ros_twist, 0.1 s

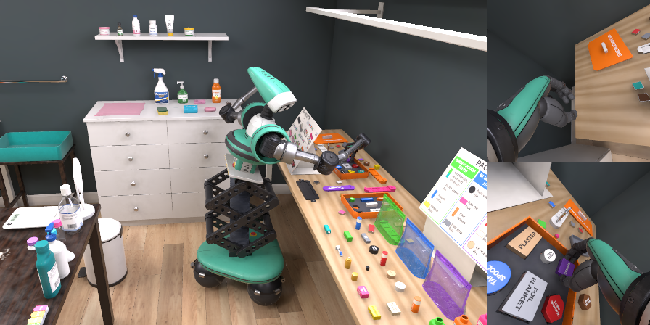R 632 67 35, 11 19 -98, -9 98 18, 31, tips 15 24 124, 23 70 125, 6 70 125, -10 43 56, -22 42 51. L 298 564 206, 1 0 -100, -92 -39 -1, 22, tips 15 -29 125, 24 -65 126, 7 -66 125, -10 -40 66, -21 -39 59. Base. Camera -271 -1919 953, 12 90 -42, 99 -13 2

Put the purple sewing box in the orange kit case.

right_twist: {linear: {x: 0.014, y: -0.005, z: -0.005}, angular: {x: -0.02, y: 0.34, z: 0.04}}
right_gripper: {position: 0.017}
right_thumb: {thumb_x: 0.000, thumb_y: 0.000, thumb_z: 0.000}
right_index: {index_x: 0.000, index_y: 0.000, index_z: 0.000}
right_middle: {middle_x: 0.000, middle_y: 0.000, middle_z: 0.000}
right_ring: {ring_x: 0.000, ring_y: 0.000, ring_z: 0.000}
right_little: {little_x: 0.000, little_y: 0.000, little_z: 0.000}
left_twist: {linear: {x: 0.000, y: 0.000, z: 0.000}, angular: {x: 0.00, y: 0.00, z: 0.00}}
left_gripper: {position: 0.022}
left_thumb: {thumb_x: 0.000, thumb_y: 0.000, thumb_z: 0.000}
left_index: {index_x: 0.000, index_y: 0.000, index_z: 0.000}
left_middle: {middle_x: 0.000, middle_y: 0.000, middle_z: 0.000}
left_ring: {ring_x: 0.000, ring_y: 0.000, ring_z: 0.000}
left_little: {little_x: 0.000, little_y: 0.000, little_z: 0.000}
cmd_vel: {linear: {x: 0.000, y: 0.000}, angular: {z: 0.00}}
